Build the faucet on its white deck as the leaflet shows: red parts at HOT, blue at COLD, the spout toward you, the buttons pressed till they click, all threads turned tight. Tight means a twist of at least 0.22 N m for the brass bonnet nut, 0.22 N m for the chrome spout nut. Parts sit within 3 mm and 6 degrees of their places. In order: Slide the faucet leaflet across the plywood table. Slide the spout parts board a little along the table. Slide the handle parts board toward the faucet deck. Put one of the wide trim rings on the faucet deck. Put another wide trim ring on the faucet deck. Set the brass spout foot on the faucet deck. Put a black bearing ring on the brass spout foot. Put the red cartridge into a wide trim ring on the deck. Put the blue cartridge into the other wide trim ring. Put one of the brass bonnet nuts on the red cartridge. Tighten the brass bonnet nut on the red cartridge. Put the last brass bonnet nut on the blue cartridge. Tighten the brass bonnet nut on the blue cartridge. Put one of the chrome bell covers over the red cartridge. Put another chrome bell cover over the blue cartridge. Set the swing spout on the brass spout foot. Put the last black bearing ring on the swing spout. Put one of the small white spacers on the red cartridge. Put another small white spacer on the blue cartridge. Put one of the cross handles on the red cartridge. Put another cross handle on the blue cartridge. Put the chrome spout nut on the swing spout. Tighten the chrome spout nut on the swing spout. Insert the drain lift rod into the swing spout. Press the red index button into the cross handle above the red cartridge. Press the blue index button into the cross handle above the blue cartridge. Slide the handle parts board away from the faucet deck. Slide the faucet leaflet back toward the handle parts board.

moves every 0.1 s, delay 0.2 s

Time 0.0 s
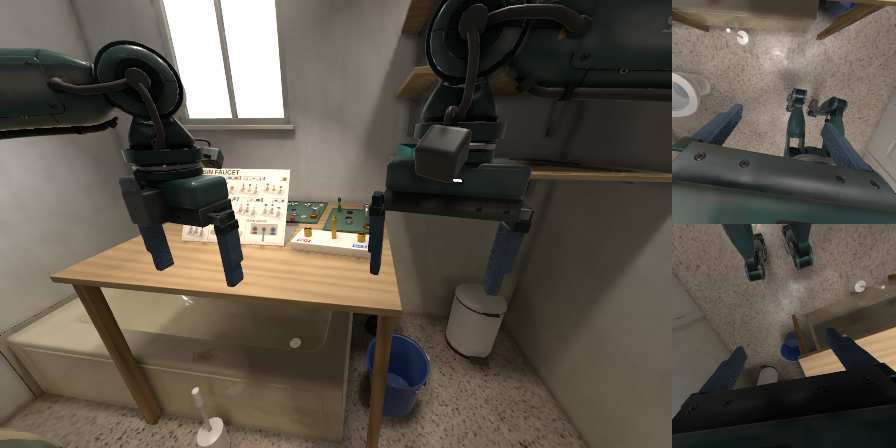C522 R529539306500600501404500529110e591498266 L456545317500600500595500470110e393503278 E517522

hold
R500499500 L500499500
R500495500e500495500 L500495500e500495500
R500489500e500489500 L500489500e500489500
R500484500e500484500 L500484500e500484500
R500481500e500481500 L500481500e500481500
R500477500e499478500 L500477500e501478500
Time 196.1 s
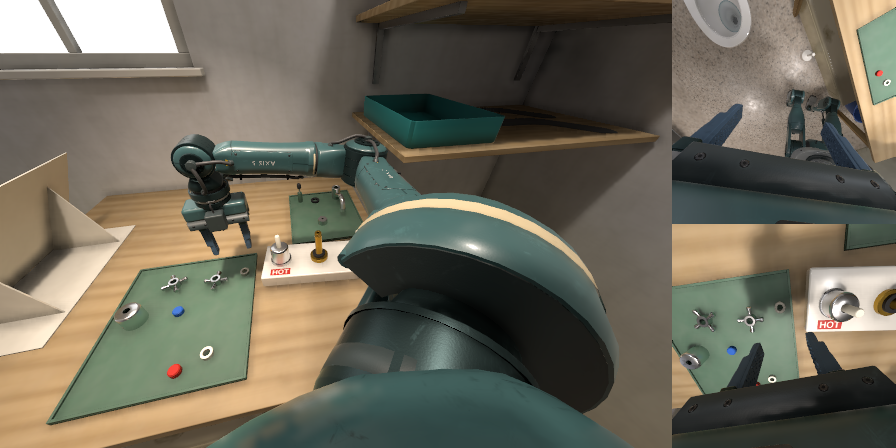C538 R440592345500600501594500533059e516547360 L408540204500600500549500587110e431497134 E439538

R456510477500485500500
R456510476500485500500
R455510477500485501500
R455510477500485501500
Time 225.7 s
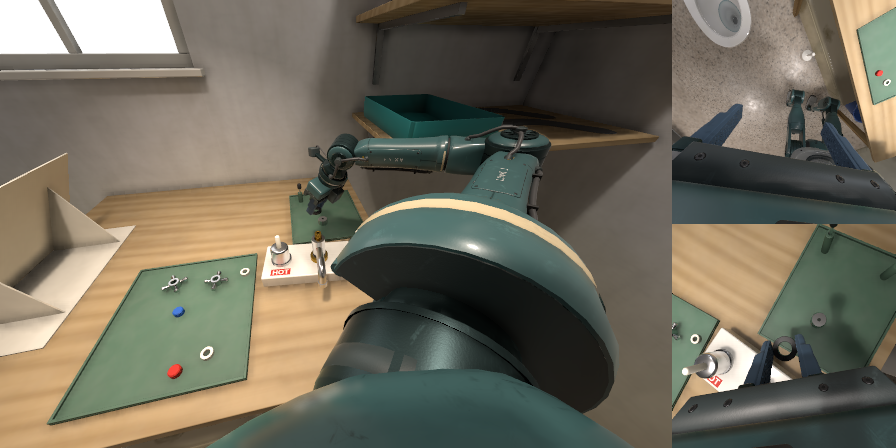C538 R486593387462588528558499581031e576538342 L408541204500600500549500587110e431498134 E439538

R504493459499485500500
R503501468499488500500
R501503482499493500500
R500501494
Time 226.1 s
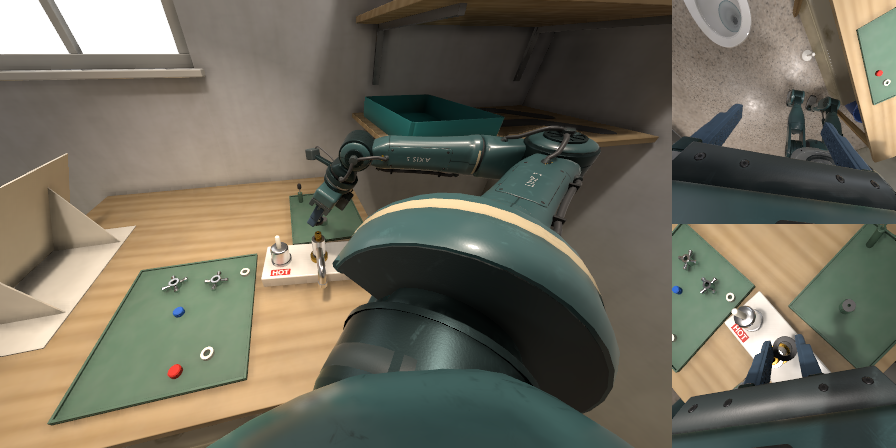C538 R489588367456588519537499593031e584537334 L408541204500600500549500587110e431498134 E439538

hold
hold
hold
hold
hold
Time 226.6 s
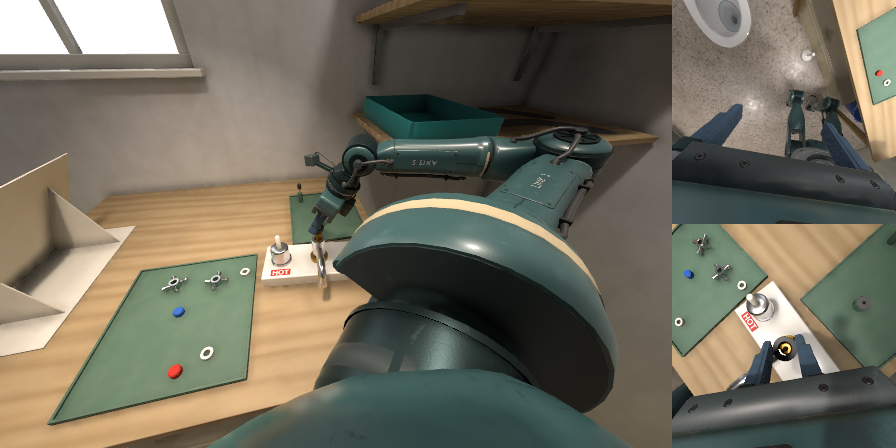C538 R489588362455588515531500595031e586536333 L408541204500600500549500587110e431498134 E439538

R500504500
R501509499
R501509499
R501507499
R500504500
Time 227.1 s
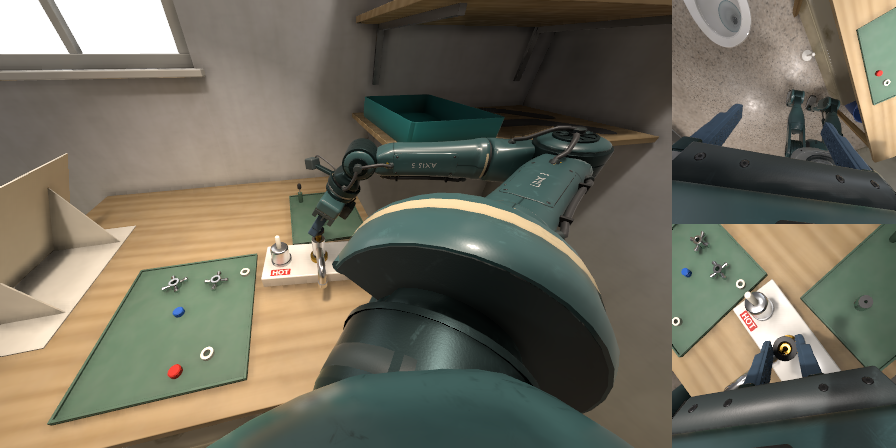C538 R489591362455588515531500595031e586536333 L408541204500600500549500587110e431498134 E439538

hold
hold
hold
R500503500
R500507500
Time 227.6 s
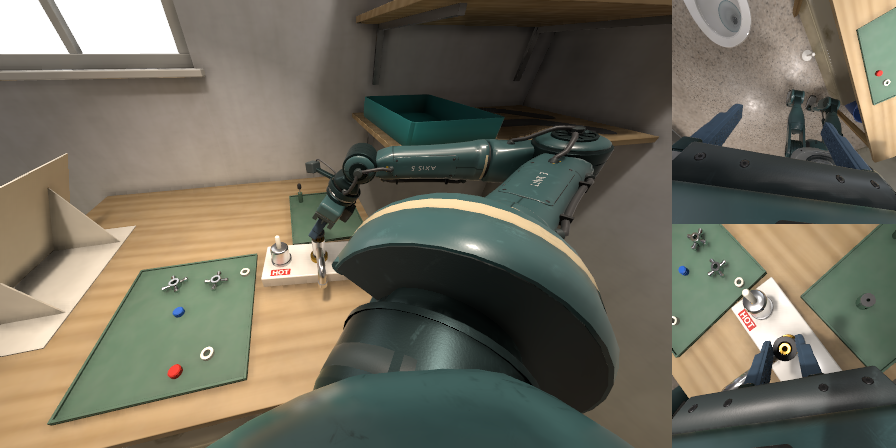C538 R489592362455588515531500595031e586536333 L408541204500600500549500587110e431498134 E439538

R500509500
R500508500
hold
hold
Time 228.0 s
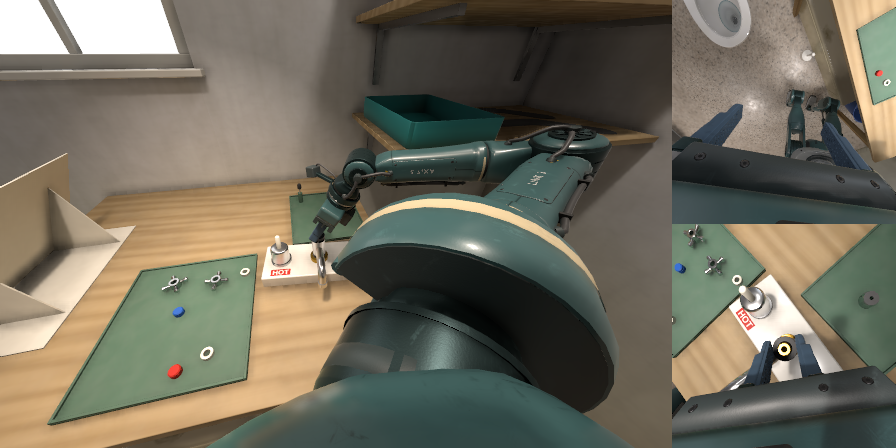C538 R489595362455588515531500595031e585535333 L408541204500600500549500587110e431498134 E439538

hold
R500501500500500500510
R499498500
R498486498
R495475494500499499495
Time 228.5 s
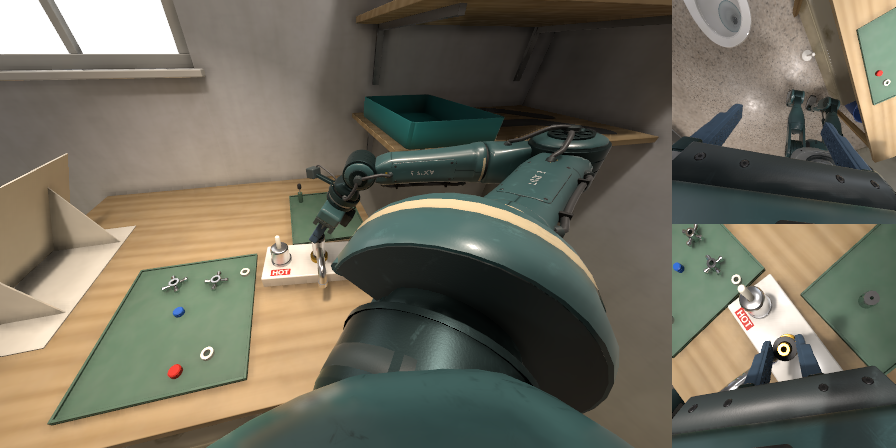C538 R489595362455588516531499595032e585535333 L408541204500600500549500587110e431498134 E439538

R485482482499495496500
R474498469498492493500
R469510463498491491500
R468515463498491491500
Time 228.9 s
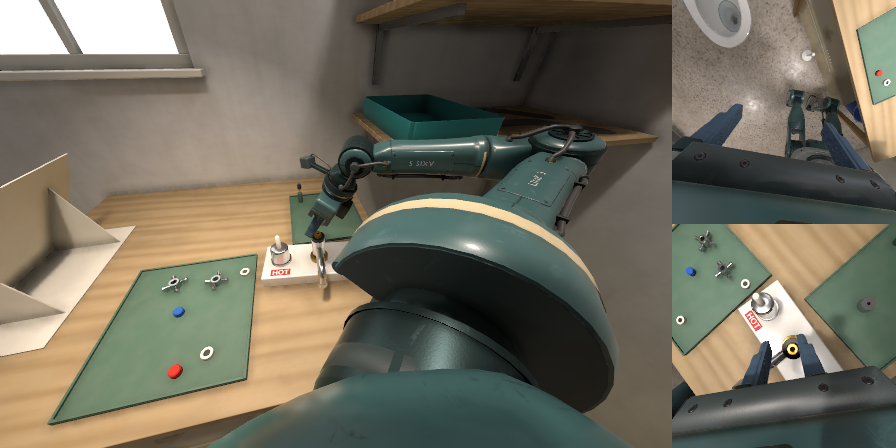C538 R486588358456589514528499596036e583536335 L408541204500600500549500587110e431498134 E439538

R469516463498491492500
R469517464499491492500
R469517464499490492500
R469517464499490492500e437519520
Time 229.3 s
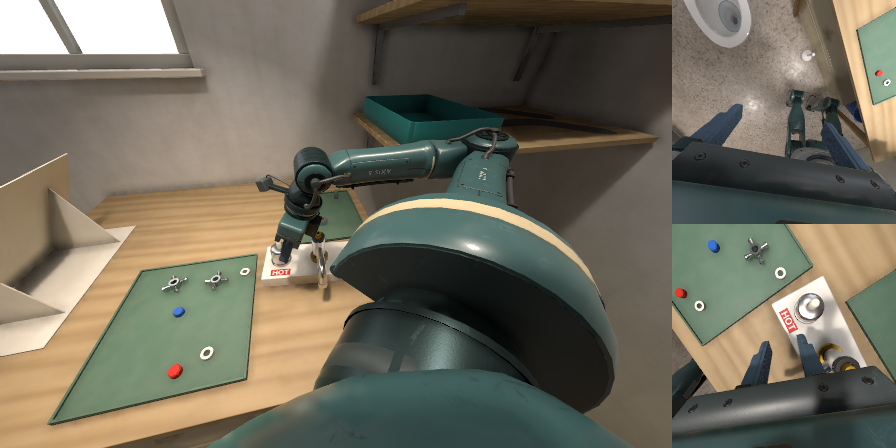C538 R472594342467594506515499599036e564542351 L408541204500600500549500587110e431498134 E439538

R470517464500491492500
R469515464500491492500
R469516464500491491500
R469517464500491492500
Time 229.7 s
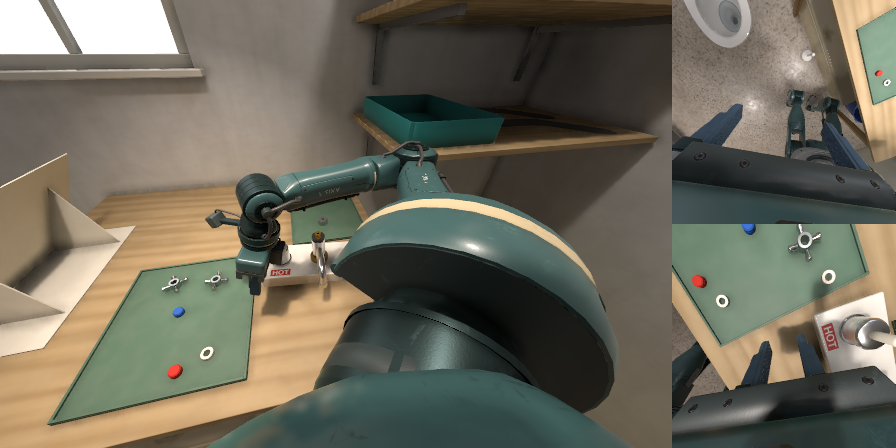C538 R459601326479598501500499600036e537550360 L408541204500600500549500587110e431498134 E439538

R470517464501491492500
R471518466501491492500
R476519472501492494500e455509484
R483519480501494496500
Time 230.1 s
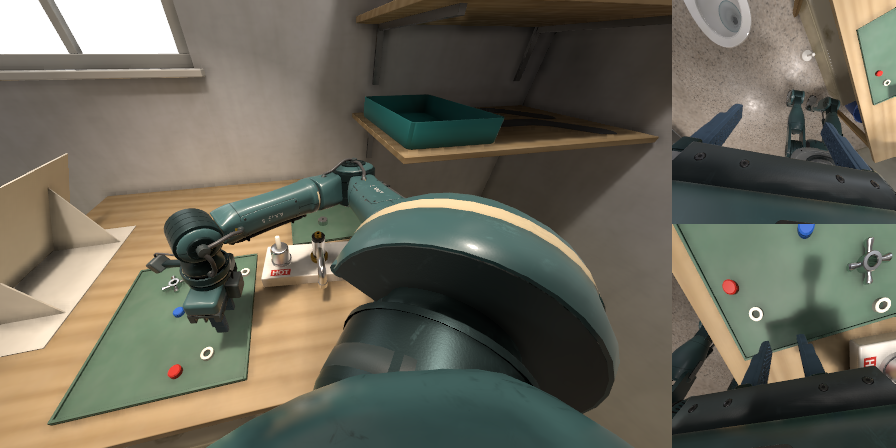C538 R445609311492600500487499599036e508558358 L408541204500600500549500587110e431498134 E439538

R491512490
hold
hold
hold
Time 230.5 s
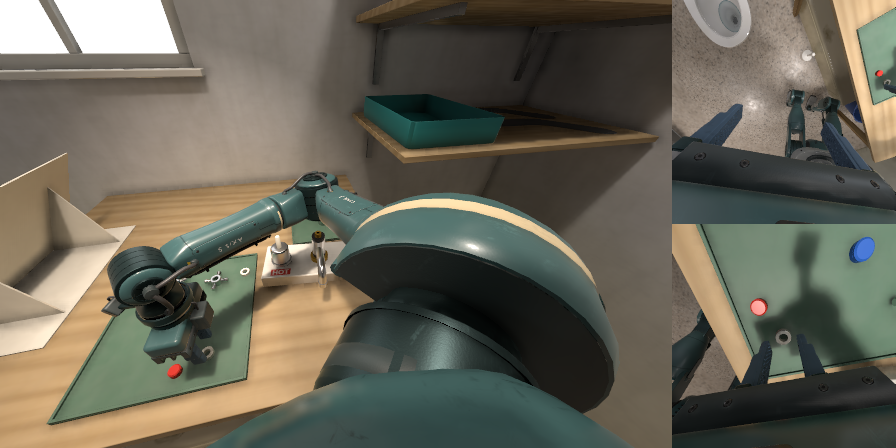C538 R438616302500600501478499598036e494562352 L408541204500600500549500587110e431498134 E439538

hold
hold
hold
R500507500
R500514499
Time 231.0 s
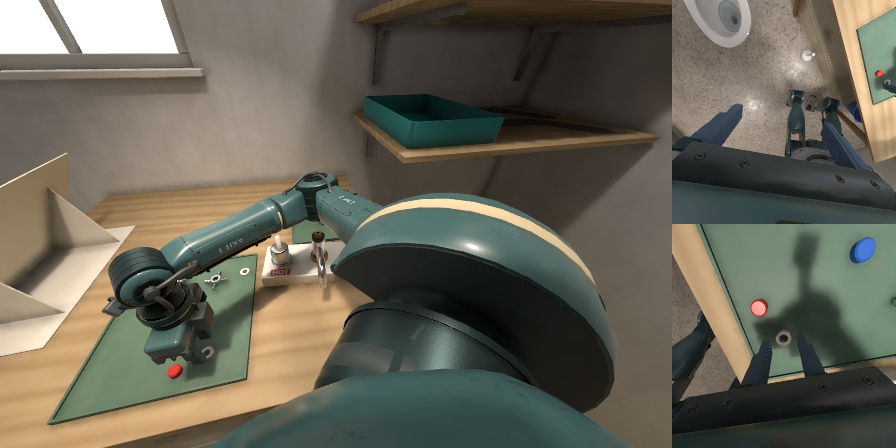C538 R437616302499600501478499598036e494562352 L408541204500600500549500587110e431498134 E439538

R500515499
R500511500
hold
R500501500
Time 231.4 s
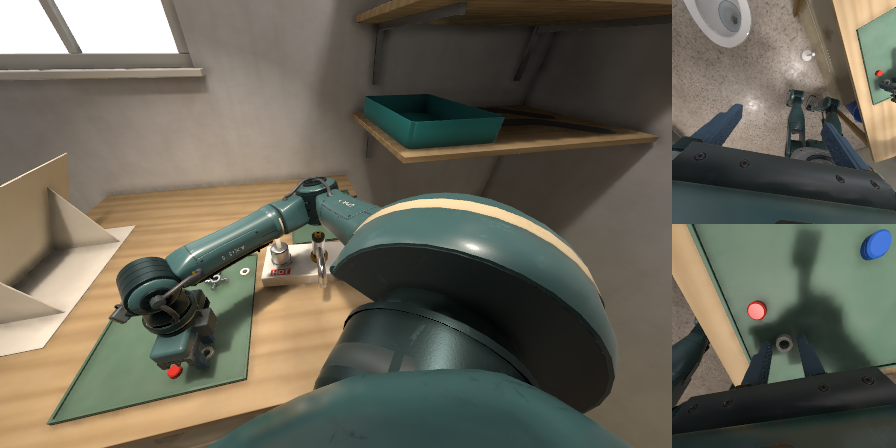C538 R438621302499600501478499598036e494564351 L408541204500600500549500587110e431498134 E439538

hold
hold
R500500500500500500464
hold
hold
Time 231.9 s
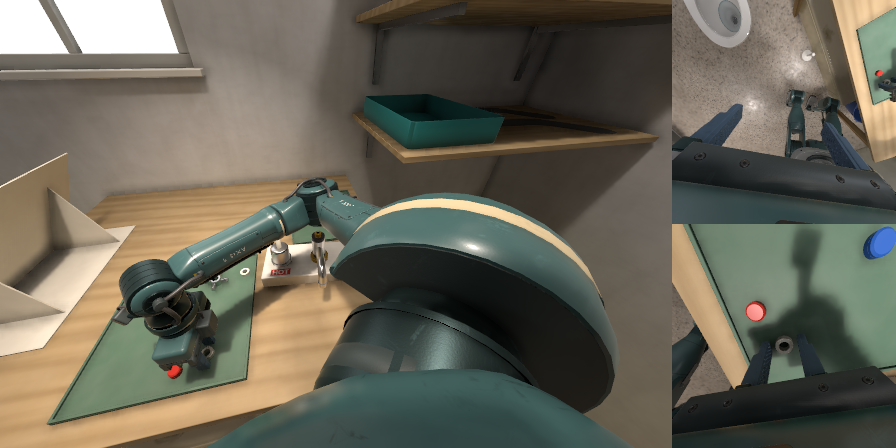C538 R437622302499600501478499598036e494564351 L408541204500600500549500587110e431498134 E439538

hold
hold
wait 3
R503486507
R507473515
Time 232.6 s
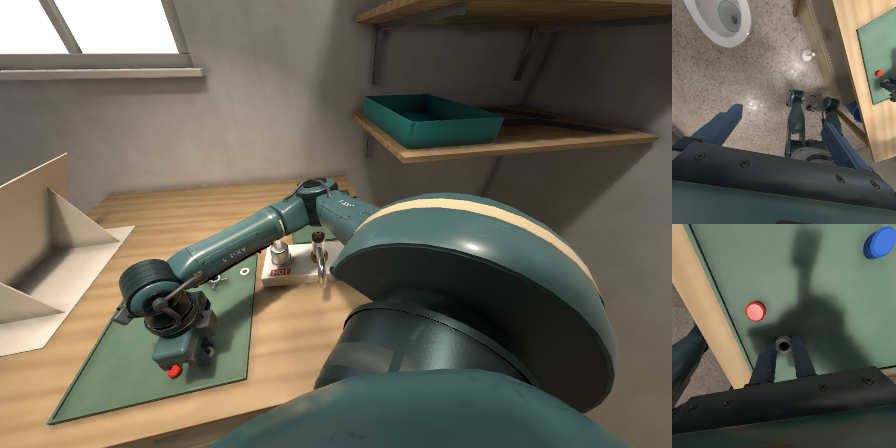C538 R437622302499600501478499598022e494564351 L408541204500600500549500587110e431498134 E439538

R513470526
R517473536
R520476542
R521478544
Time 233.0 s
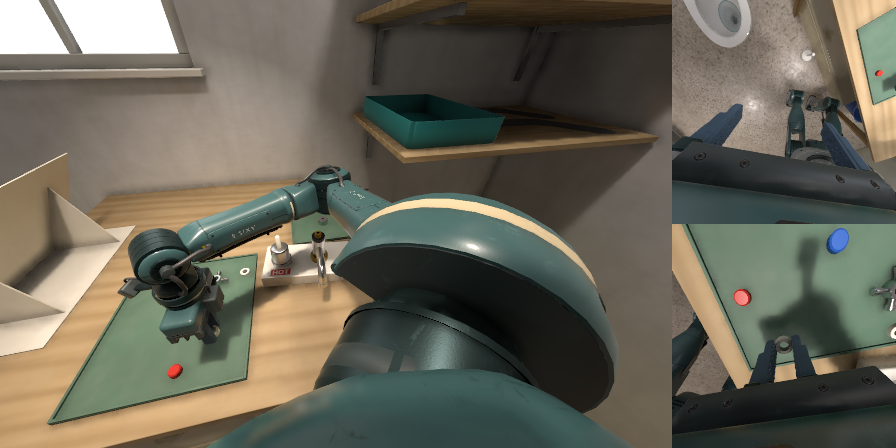C538 R442611310499600501478499598022e500559355 L408541204500600500549500587110e431498134 E439538

R521478544
R521478544500500499500
R521478544
R521479544
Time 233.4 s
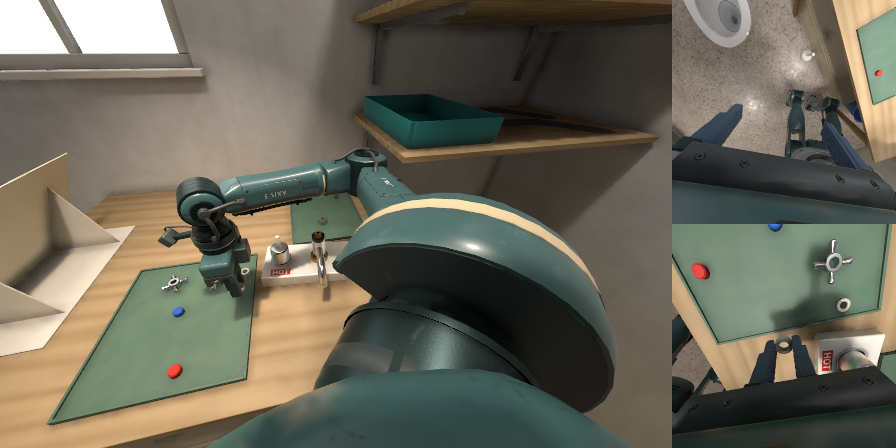C538 R451601329499600501478499598022e517553360 L408541204500600500549500587110e431498134 E439538

R521480544
R520481543
R518489537
R514496530
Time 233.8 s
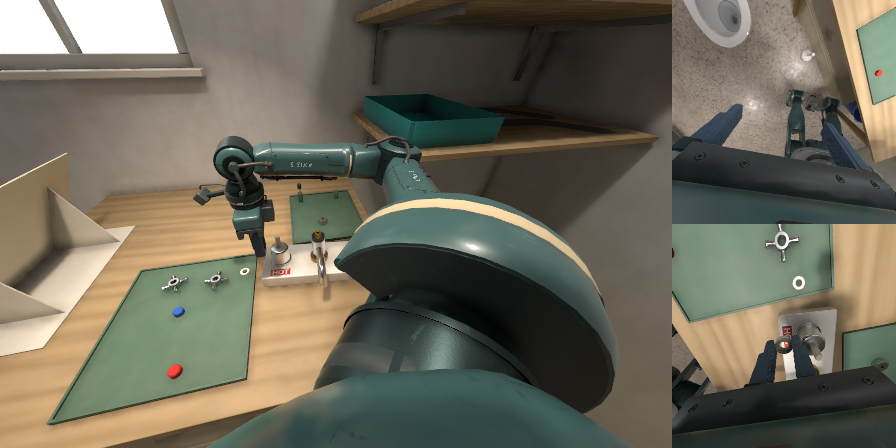C538 R460592348499600500478499598022e532548361 L408541204500600500549500587110e431498134 E439538

R508500517
R503501505500500500500
R500501500
hold
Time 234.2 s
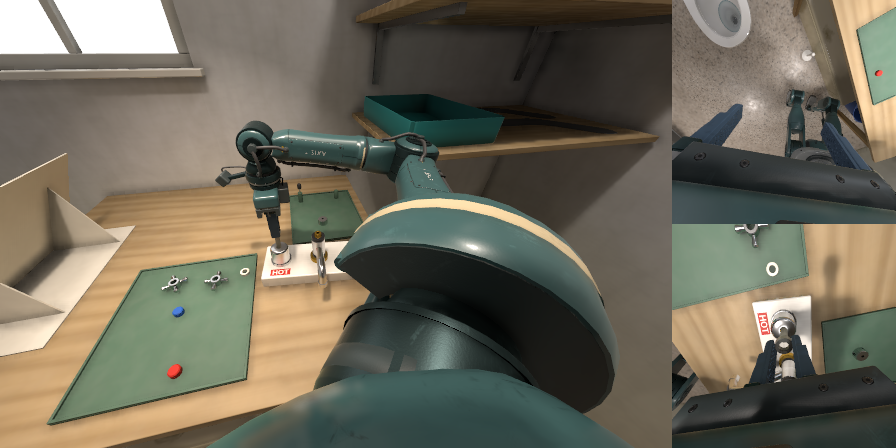C538 R465590359499600500478499598022e540546360 L408541204500600500549500587110e431498134 E439538

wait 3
R500504500
R500508500
R500509500
R500507500
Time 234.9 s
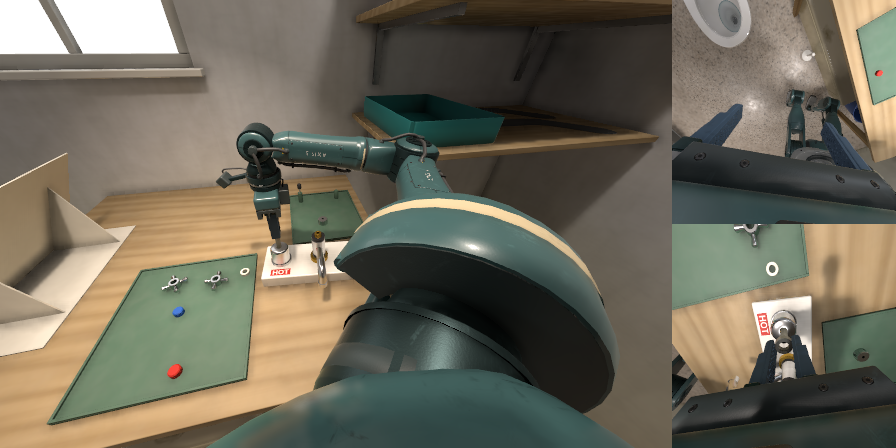C538 R465591359499600500478500598022e540547360 L408541204500600500549500587110e431498134 E439538

R500504500
hold
hold
hold
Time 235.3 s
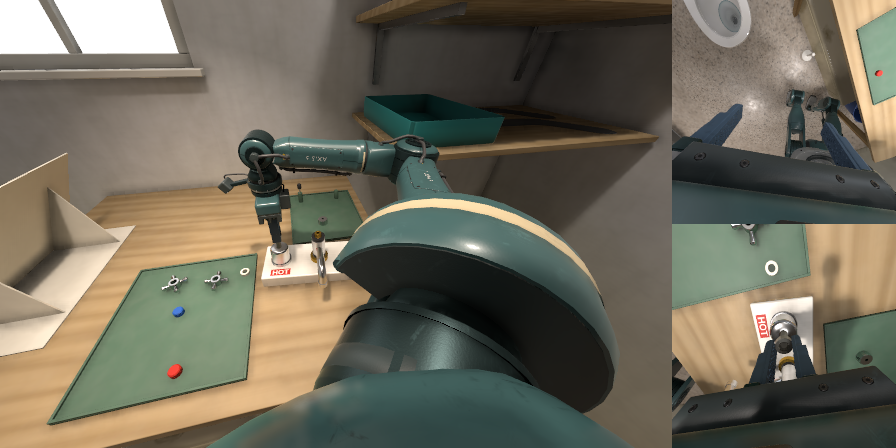C538 R465594359499600500478499598022e540547360 L408541204500600500549500587110e431498134 E439538

R500510500
R500519500
R500519500
R500514501e501499500
R500507500
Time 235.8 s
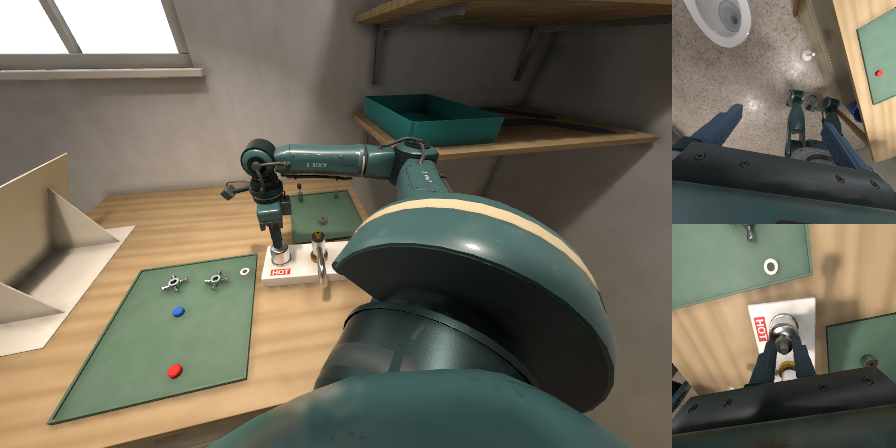C538 R465599359499600500478500598022e540548360 L408541204500600500549500587110e431498134 E439538

hold
hold
hold
R500500500500500500510
hold
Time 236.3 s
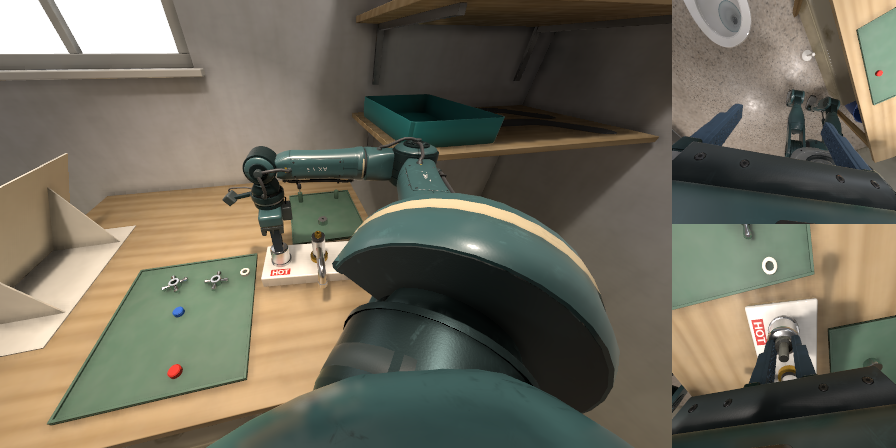C538 R465602359499600500478499598022e541548360 L408541204500600500549500587110e431498134 E439538

hold
hold
R497493500
R492481499
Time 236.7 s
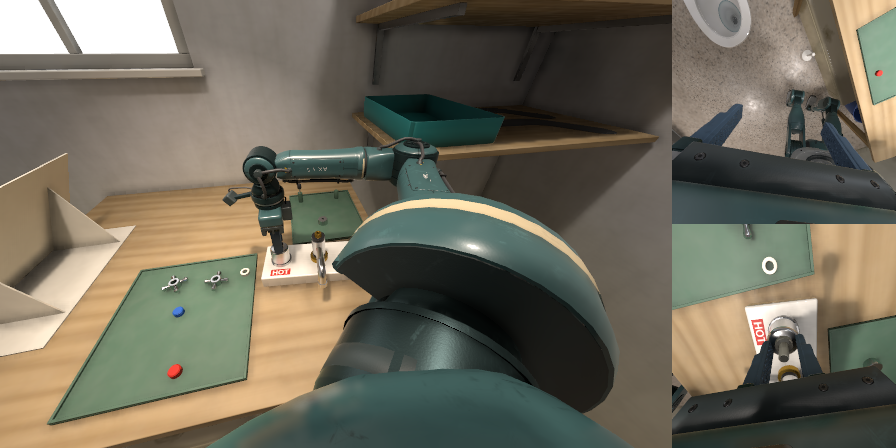C538 R465602359499600500478499598032e541548360 L408541204500600500549500587110e431498134 E439538

R482487496500500500503
R468509493
R460527491
R459533491
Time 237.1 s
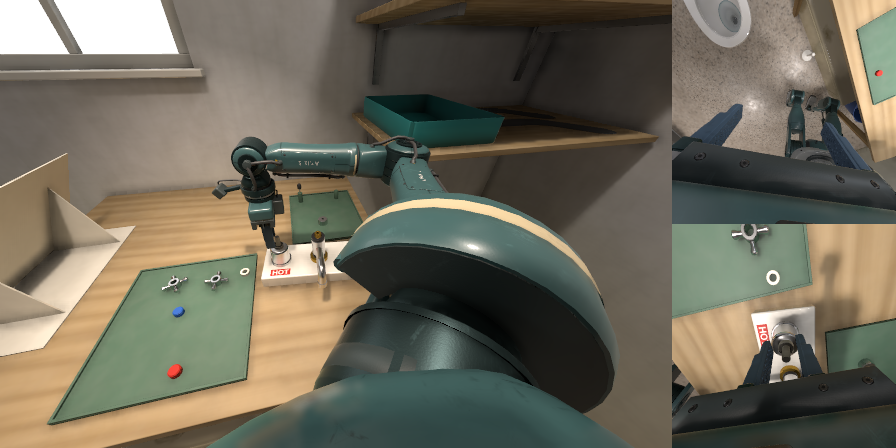C538 R459597358499600500478499598032e536548360 L408541204500600500549500587110e431498134 E439538

R464533492
R473532494
R483524496
R493511499
